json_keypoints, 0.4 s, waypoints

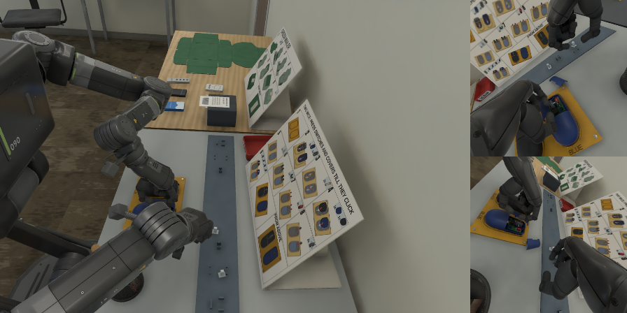R 467 -174 878, 0 1 -100, 38 93 1, 14, tips 17 27 107, 17 67 108, 7 43 74, -10 40 66, -22 39 59. L 375 -38 849, -10 -10 -99, -99 4 10, 7, tips 18 -31 106, 18 -62 108, 6 -44 64, -10 -41 57, -22 -41 51. Base. Camera 525 -576 1493, 6 76 -65, 100 -2 7
{"right": {"points": [466.6, -174.6, 998.4, 460.6, -189.5, 878.3, 473.2, -158.4, 878.5], "thumb": [16.8, 26.9, 106.8], "index": [17.2, 67.4, 108.2], "middle": [6.5, 43.4, 73.8], "ring": [-9.9, 39.8, 66.5], "little": [-21.6, 39.4, 59.0]}, "left": {"points": [387.3, -25.5, 968.1, 361.8, -37.6, 850.7, 388.7, -38.5, 848.1], "thumb": [17.6, -31.2, 106.4], "index": [18.2, -61.9, 108.3], "middle": [6.3, -44.5, 63.6], "ring": [-10.2, -41.4, 56.6], "little": [-21.6, -40.9, 51.4]}, "base": [0.0, 0.0, 0.000]}

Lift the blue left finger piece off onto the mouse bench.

{"right": {"points": [466.8, -174.3, 998.1, 460.7, -189.5, 878.1, 473.5, -158.2, 878.2], "thumb": [17.4, 27.3, 106.9], "middle": [6.5, 43.4, 73.9], "ring": [-9.9, 39.7, 66.5], "little": [-21.4, 39.5, 59.1]}, "left": {"points": [432.0, -8.4, 957.4, 407.3, -13.9, 839.7, 426.3, -19.8, 837.7], "thumb": [18.5, -35.9, 103.9], "index": [19.1, -55.9, 105.6], "middle": [6.3, -45.5, 62.6], "ring": [-10.2, -43.5, 55.6], "little": [-21.6, -41.9, 50.4]}, "base": [-0.1, 0.1, 0.000]}
